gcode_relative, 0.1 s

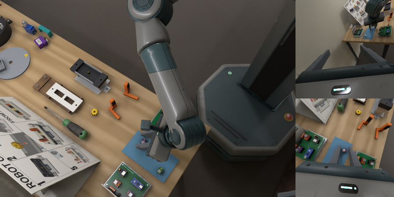R 665 -134 26, 21 -45 -87, -90 -43 0, 32. L 608 276 239, 70 -52 -48, -70 -65 -31, 128. Camera 795 71 851, -27 -33 -90, -72 70 -4

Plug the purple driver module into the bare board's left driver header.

T1 G91 G1 X0.0 Y0.0 Z0.0 A0.0 B0.0 C0.0 S29.1
